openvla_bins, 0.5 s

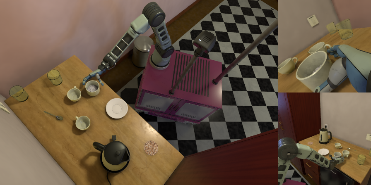R -313 -51 1212, -3 99 -10, -99 -5 -12, 81, tips 12 -24 96, 18 101 97, 3 103 98, -11 103 94, -24 99 76. Camera 1151, 13 -43 -89

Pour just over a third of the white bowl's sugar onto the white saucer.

128 138 128 128 128 128 255 128 126 127 128 131 127 128 129 127 128 128 128 128 128 128
